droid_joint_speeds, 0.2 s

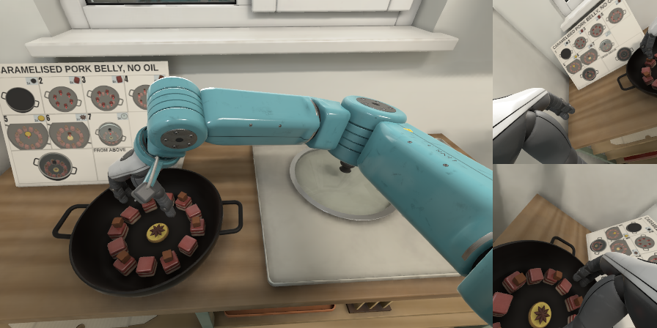R joints 98 23 -76 107 63 -74 40, 536 18 107, 0 0 -100, 72 69 0, 87, tips 15 -5 124, 21 98 125, 4 98 125. L joints 82 70 -12 134 89 -115 51, 410 330 264, 0 0 -100, -100 0 0, 96, tips 15 12 123, 21 -106 124, 4 -106 125. Torso joints 150. Base. Head -26 42. Camera 218 -36 438, 67 -32 -66, -43 -90 0

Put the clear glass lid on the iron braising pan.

[-0.01, 0.47, 0.16, 0.31, 0.21, -0.03, -0.18, 0.32, -0.001, 0.029, 0.001, -0.001, -0.034, 0.001, 0.000, -0.029, 0.000, 0.03, -0.02, -0.02, 0.00, 0.00, -0.02, 0.01, 0.00, 0.000, 0.000, 0.000, 0.000, 0.000, 0.000, 0.000, 0.000, 0.000, 0.000, 0.000, 0.000, 0.00, 0.00, 0.00]
